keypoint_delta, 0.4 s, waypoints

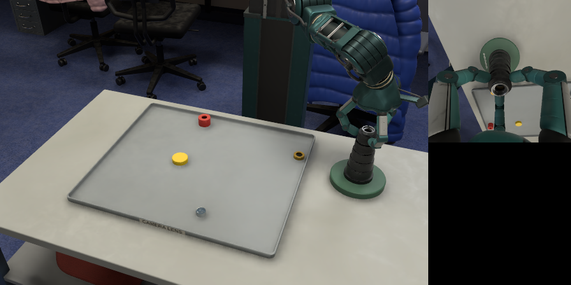R 336 623 839, 0 100 0, -83 0 -55, 38, tips 0 -26 137, 24 14 136, -24 14 136. Base. Camera 755, -1 60 80, 100 1 0

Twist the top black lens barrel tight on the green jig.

R499500501492501458511501541t500507495i488493493m513493492 B500500500
